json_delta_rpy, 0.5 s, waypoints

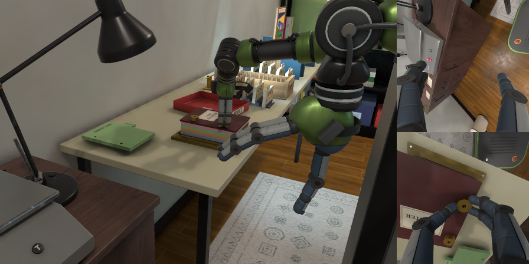R 293 -369 889, 0 1 -100, -6 100 1, 17, tips 0 -17 144, 12 18 146, -12 16 145. L 232 219 1026, 59 -1 -81, -81 0 -59, 126, tips 0 75 145, 12 -74 147, -12 -74 147. Base. Camera 306 674 1286, 6 -92 -39, -100 -8 3

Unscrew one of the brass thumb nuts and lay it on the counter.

{"right": {"position": {"x": 0.5, "y": 0.0, "z": 0.5}, "rotation": {"roll": -0.2, "pitch": -0.2, "yaw": 13.9}, "grip": 0.20, "thumb": {"thumb_x": 0.0, "thumb_y": -4.5, "thumb_z": 0.3}, "index": {"index_x": 0.0, "index_y": 4.4, "index_z": 0.4}, "middle": {"middle_x": 0.0, "middle_y": 4.6, "middle_z": 0.5}}, "left": {"position": {"x": -0.5, "y": 0.1, "z": 0.1}}, "base": {"forward": -0.1, "left": 0.1, "turn_left": 0.0}}
